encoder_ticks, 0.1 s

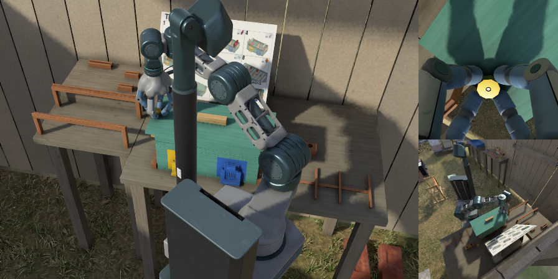R joints -16 -72 47 43 -50 90 -70, 179 524 192, 0 0 -100, -88 -48 0, 27, tips 0 -23 157, 23 0 157, 0 23 158, -24 0 157. Torso joints 573. Base. Camera -606 -364 1223, 54 46 -70, 66 -75 2
1863,1231,2584,2534,1475,3076,1252,27,0,-23,157,23,0,157,0,23,158,-24,0,157,573,0,0,2048

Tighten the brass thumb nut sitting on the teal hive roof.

1876,1210,2584,2535,1528,3076,1331,22,0,-22,157,21,0,156,0,20,157,-21,0,157,573,0,0,2048
